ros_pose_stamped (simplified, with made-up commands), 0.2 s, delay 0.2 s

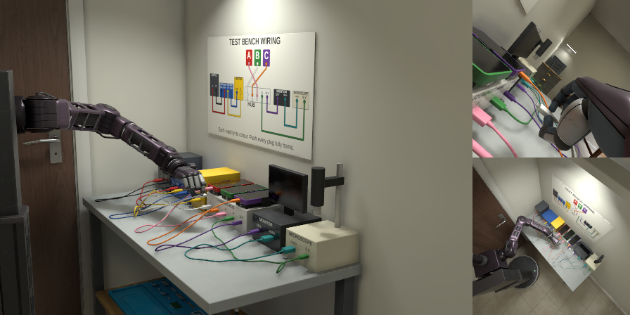R 13 -608 100, -50 -21 -84, -79 -29 54, 2, tips 15 29 90, 16 49 92, 5 38 53, -9 37 47, -18 35 43. Base. Camera -1531 -313 523, 95 -25 -19, -25 -97 0
pose: {position: {x: 0.0126, y: -0.6076, z: 0.0996}, orientation: {x: 0.789, y: -0.545, z: -0.155, w: 0.237}}
gripper: {position: 0.0015}
thumb: {thumb_x: 0.0155, thumb_y: 0.0293, thumb_z: 0.0902}
index: {index_x: 0.0158, index_y: 0.0491, index_z: 0.0920}
middle: {middle_x: 0.0055, middle_y: 0.0378, middle_z: 0.0531}
ring: {ring_x: -0.0089, ring_y: 0.0365, ring_z: 0.0468}
little: {little_x: -0.0185, little_y: 0.0352, little_z: 0.0432}
base: {forward: 0.0000, left: 0.0000, turn_left: 0.000}

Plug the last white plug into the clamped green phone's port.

pose: {position: {x: 0.0218, y: -0.6394, z: 0.0963}, orientation: {x: 0.788, y: -0.553, z: -0.143, w: 0.229}}
gripper: {position: 0.0001}
thumb: {thumb_x: 0.0157, thumb_y: 0.0464, thumb_z: 0.0817}
index: {index_x: 0.0196, index_y: 0.0291, index_z: 0.0740}
middle: {middle_x: 0.0055, middle_y: 0.0378, middle_z: 0.0530}
ring: {ring_x: -0.0090, ring_y: 0.0367, ring_z: 0.0465}
little: {little_x: -0.0182, little_y: 0.0352, little_z: 0.0432}
base: {forward: 0.0002, left: 0.0002, turn_left: 0.000}
